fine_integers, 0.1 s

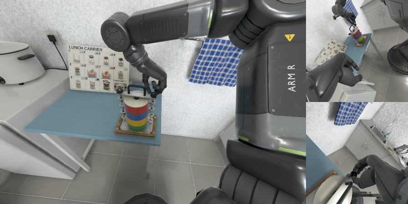R 425 -237 1038, 0 0 -100, -35 -94 0, 13, tips 15 33 124, 24 61 125, 6 61 127, -10 40 65, -22 39 60. L 394 338 1101, 0 -1 -100, -25 97 -1, 5, tips 15 -32 124, 15 -62 126, 6 -43 74, -10 -40 66, -22 -39 59. Base. Head -31 35. Camera 145 -44 1281, 61 -43 -67, -52 -85 8
42510,-23652,103764,-30910,5578,54,1259,1529,3324,12391,2406,6069,12522,607,6097,12677,-953,3999,6549,-2153,3912,5978,39444,33823,110119,4016,-31131,131,537,1537,-3217,12438,1534,-6166,12577,630,-4342,7450,-974,-4021,6590,-2155,-3942,5947,0,0,0,-5482,6043

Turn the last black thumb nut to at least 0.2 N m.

42290,-23690,103885,-31215,-2880,23,1288,1535,3321,12391,2414,6075,12521,621,6114,12696,-958,3998,6506,-2121,3913,5900,39346,33777,110182,4018,-31150,110,556,1524,-3172,12450,1526,-6157,12577,611,-4353,7444,-977,-4022,6663,-2123,-3873,5974,20,-6,-5,-5479,6043
